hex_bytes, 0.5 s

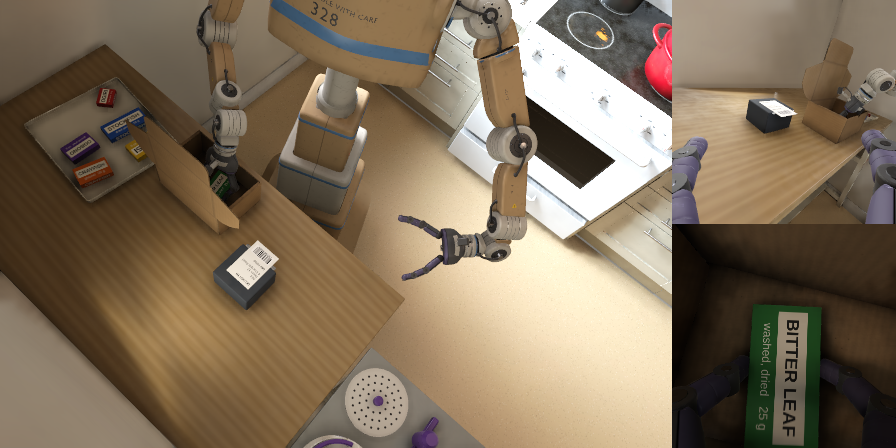R -138 1265 685, -18 92 -34, -88 0 47, 52, tips 0 -34 146, 0 34 146. L 360 1102 476, -100 7 -7, -9 -28 96, 126, tips 0 75 146, 0 -74 147. Base. Camera 1286, 15 89 43, 99 -16 0

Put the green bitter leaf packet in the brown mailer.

89B82B7098D381A5FDB46800800800800800800800800800800800800000800800800800800800800800800
